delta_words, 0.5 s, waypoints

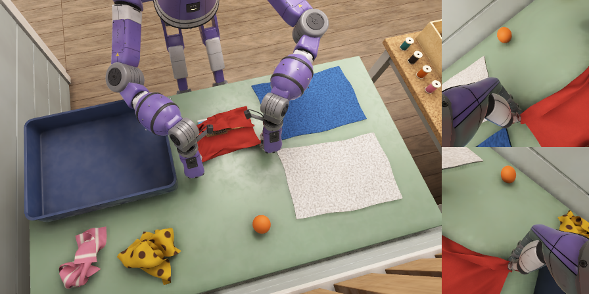R -81 1009 329, -8 94 32, 23 33 -91, 0, tips 17 40 125, 22 52 126, 8 49 125, -12 47 121. L 163 1013 417, -9 94 33, -23 -34 91, 0, tips 14 -43 124, 22 -51 126, 6 -46 125, -12 -47 122. Base. Camera 1040, 1 93 37, 100 -1 0

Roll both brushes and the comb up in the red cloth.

R left 1 down 12 near 13 tipnear 11 tipright 3t503539479i498478489m497489494r500500500 L right 5 down 8 near 16 tipnear 11 tipright 3 open 1t506467482i497523489m499509494 B500500500
